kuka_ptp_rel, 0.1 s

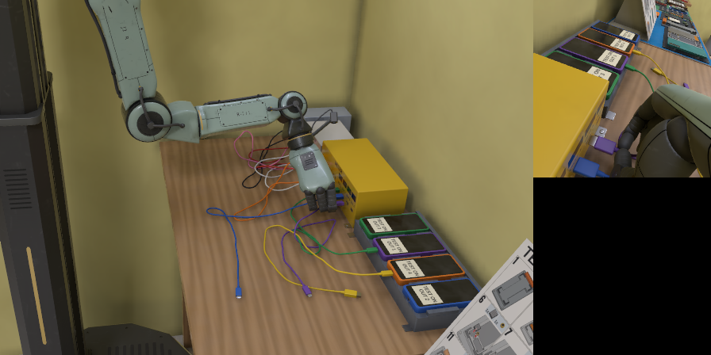R joints -8 3 91 -34 -84 107, 569 -49 35, 32 8 -94, -3 -100 -10, 0, tips 22 47 129, 25 64 131, 8 53 83, -13 49 74. Torso joints 761. Base. Camera 127 -1262 830, 20 85 -49, 98 -20 5

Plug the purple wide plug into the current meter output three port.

PTP_REL {A1 0.06, A2 0.25, A3 -0.29, A4 0.01, A5 0.06, A6 -0.02}
